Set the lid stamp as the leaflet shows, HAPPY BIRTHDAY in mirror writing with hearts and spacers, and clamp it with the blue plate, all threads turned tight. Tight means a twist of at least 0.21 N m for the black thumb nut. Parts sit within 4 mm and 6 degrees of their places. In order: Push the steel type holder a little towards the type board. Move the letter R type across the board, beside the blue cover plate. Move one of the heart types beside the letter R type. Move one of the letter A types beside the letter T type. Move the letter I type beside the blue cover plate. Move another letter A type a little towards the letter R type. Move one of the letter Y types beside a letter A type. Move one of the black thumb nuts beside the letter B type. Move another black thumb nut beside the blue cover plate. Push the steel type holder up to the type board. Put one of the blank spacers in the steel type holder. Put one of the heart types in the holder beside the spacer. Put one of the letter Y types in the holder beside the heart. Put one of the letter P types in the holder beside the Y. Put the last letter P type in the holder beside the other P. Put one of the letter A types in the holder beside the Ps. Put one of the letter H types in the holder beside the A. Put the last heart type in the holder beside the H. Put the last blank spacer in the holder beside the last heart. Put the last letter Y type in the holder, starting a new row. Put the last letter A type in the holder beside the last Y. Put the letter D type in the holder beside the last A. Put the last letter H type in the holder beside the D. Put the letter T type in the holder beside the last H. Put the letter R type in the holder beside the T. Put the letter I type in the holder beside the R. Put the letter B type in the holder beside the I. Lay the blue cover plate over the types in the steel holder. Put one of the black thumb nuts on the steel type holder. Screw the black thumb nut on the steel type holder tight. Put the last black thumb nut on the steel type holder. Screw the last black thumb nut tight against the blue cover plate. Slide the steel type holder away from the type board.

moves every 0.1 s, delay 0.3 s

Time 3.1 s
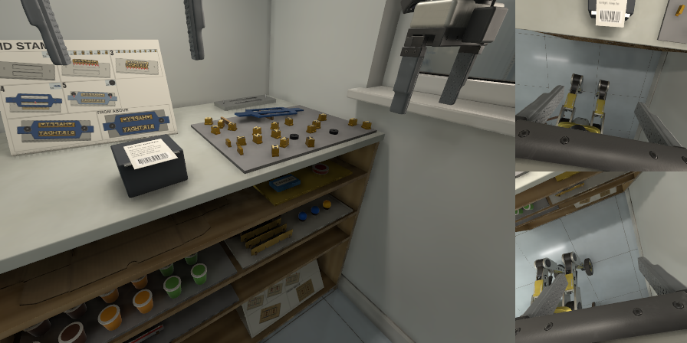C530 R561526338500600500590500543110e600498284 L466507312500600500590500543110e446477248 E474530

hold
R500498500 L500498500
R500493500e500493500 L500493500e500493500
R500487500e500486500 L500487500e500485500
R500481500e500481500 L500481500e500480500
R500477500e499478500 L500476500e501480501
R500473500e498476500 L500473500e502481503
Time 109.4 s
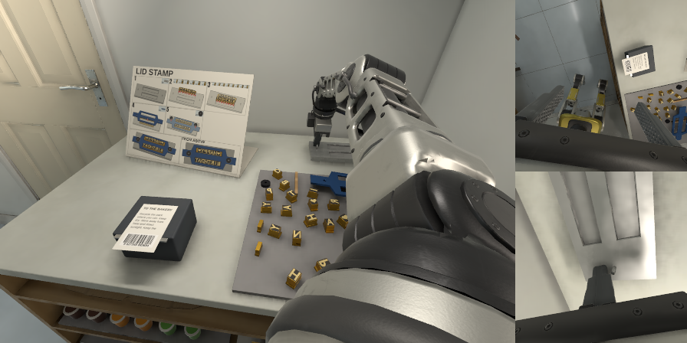C535 R549600429503597526488526404000e542528346 L428505288500600500558500581110e441475221 E445535

R499504490499499500500
R498505486498497500500
R498505484497496500500
R498505482497496500500
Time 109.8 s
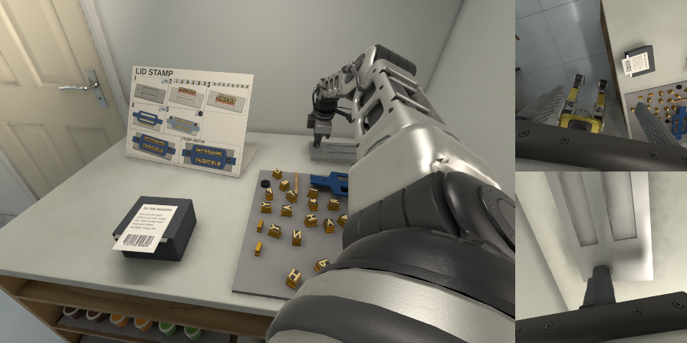C535 R549601428503596527488528405000e544524344 L428505288500600500558500581110e441475221 E445535

R499506480496495500500
R499506479496495500500
R500506479495496500500
R501507478495496500500
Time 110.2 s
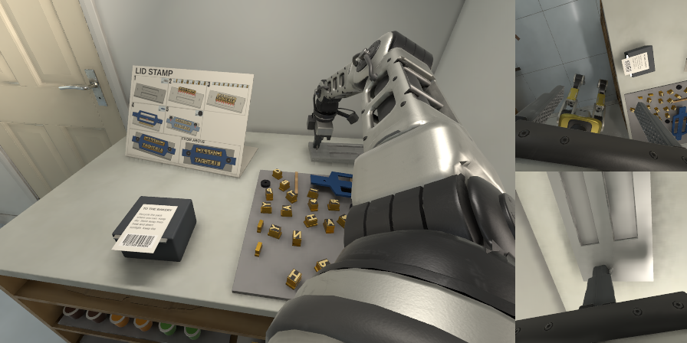C535 R548601426502596529493529405000e548520342 L428505288500600500558500581110e441475221 E445535

R502507478496495499500
R502507478496495499500
R503508477495496499500
R503508479495496500500
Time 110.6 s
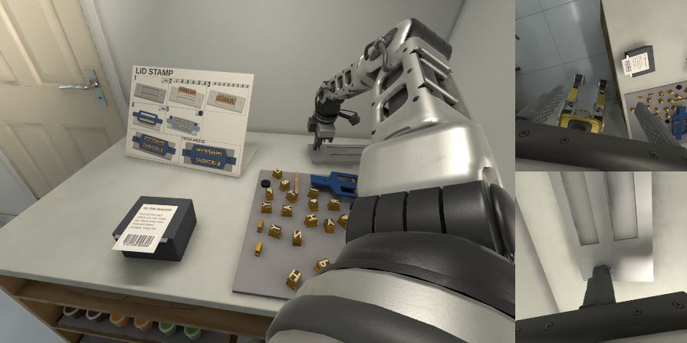C535 R547601422499596529500529404000e551516340 L428505288500600500558500581110e441475221 E445535

R504510479495497499500
R504510481495497499500
R504511482
hold
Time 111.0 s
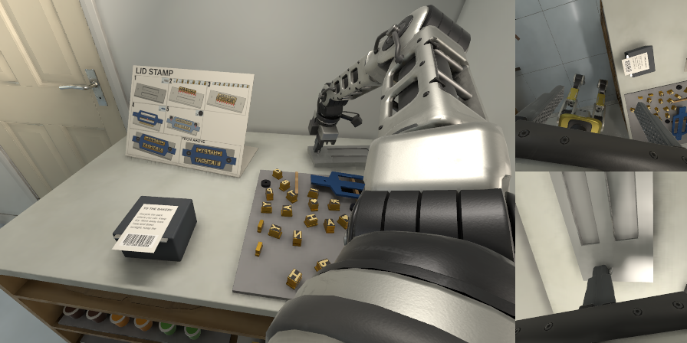C535 R547600419498595530506530405000e554513338 L428505288500600500558500581110e442475221 E445535

hold
hold
hold
hold
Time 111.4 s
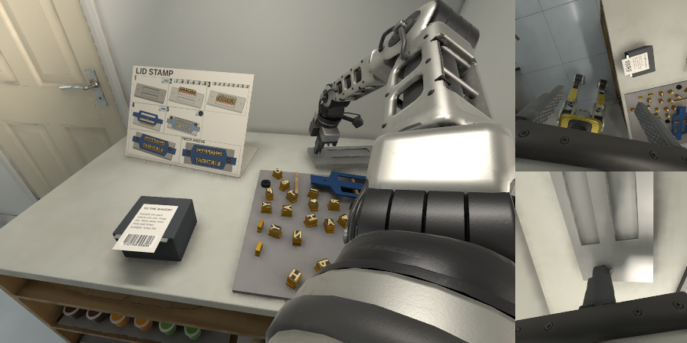C535 R547601417497595530509530405000e555512338 L428505288500600500558500581110e442475221 E445535

R504510488496500499500
R503509486496499499500
R501509483496498499500
R501509481496496499500
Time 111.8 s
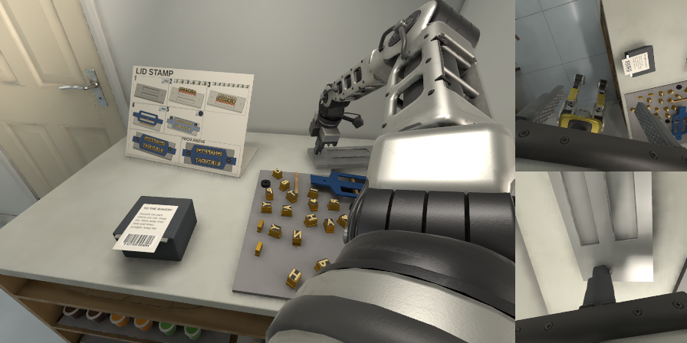C535 R547601416497596529509529405000e555512338 L428505288500600500558500581110e442475221 E445535

R500508479495496499500
R500508477495496500500
R501508476495496500500
R501508476496496499500
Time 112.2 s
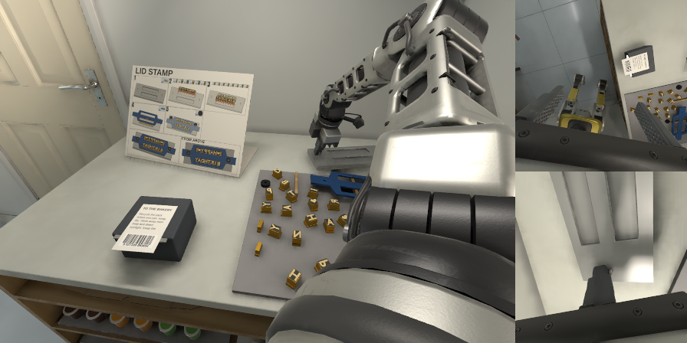C535 R546601414496595530513530405000e555510337 L428505288500600500558500581110e441475221 E445535

R502506478496497499500
R502507482
R502506488
R502507495
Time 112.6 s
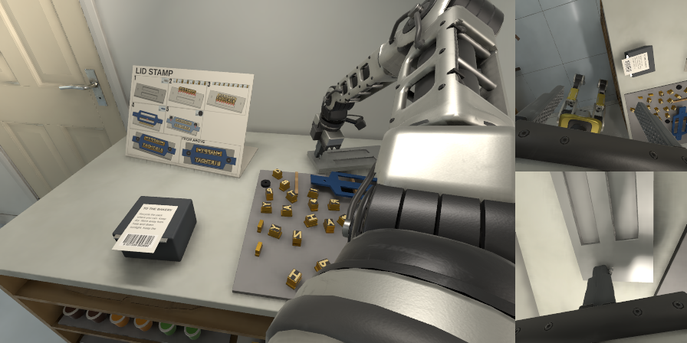C535 R546601410495595529519530407000e557508335 L428505288500600500558500581110e441475221 E445535

R502507499
R502507500
hold
hold
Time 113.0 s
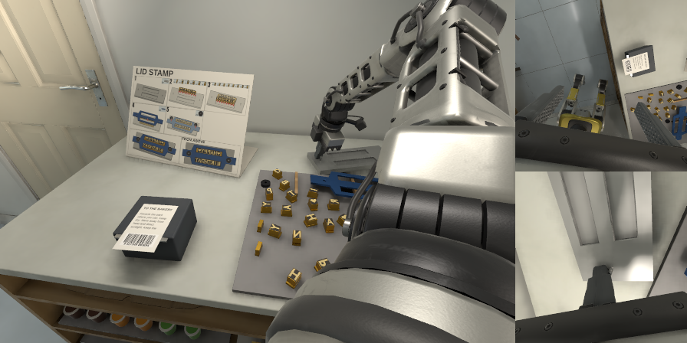C535 R546601409494596528520528406000e557508335 L428505288500600500558500581110e442475221 E445535

R501500502
R502499503
R505495504500500499500
R511492503500500498500
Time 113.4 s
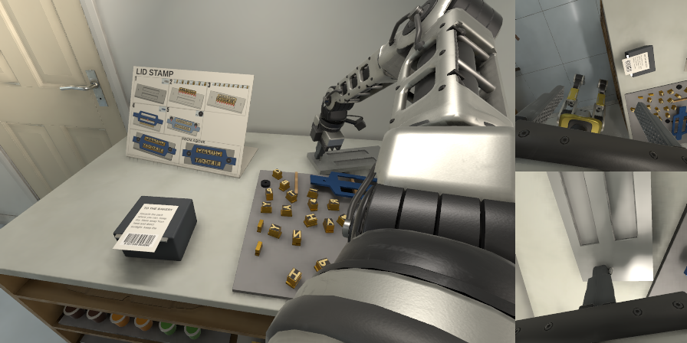C535 R546601410495596526520527406000e557508336 L428505288500600500558500581110e442475222 E445535

R523492505501500496500
R535495507502500494500
R543498508502500492500
R547499508502500491500
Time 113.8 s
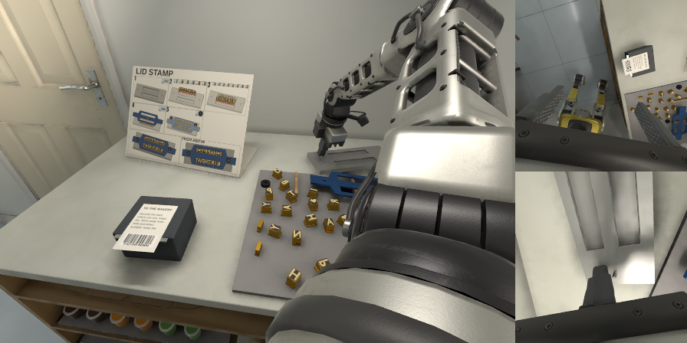C535 R548599411496597525520526405000e557508335 L428505288500600500558500581110e441475221 E445535

R548500509502501491500
R548499509503501491500
R549500509503501491500
R548501509502501491500
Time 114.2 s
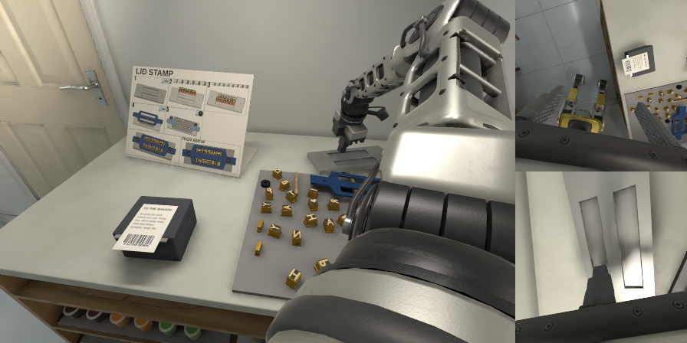C535 R568597414508596528523526406000e560511335 L428505288500600500558500581110e441475221 E445535

R546503508502501492500
R541503508502500492500
R530502506501500494500
R518501503501500496500
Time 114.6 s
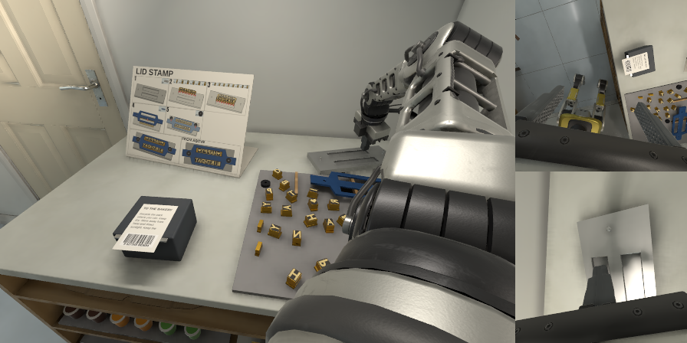C535 R587597418519593531525526407000e563518336 L428505288500600500558500581110e441475221 E445535

R509501502
R503500501
hold
hold
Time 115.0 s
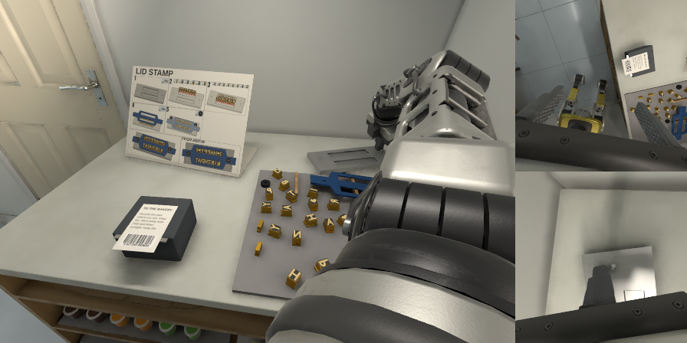C535 R601599420527590533527526407000e565526336 L428505288500600500558500581110e441475221 E445535

hold
R501503499
R502507498
R502507496
R501505494
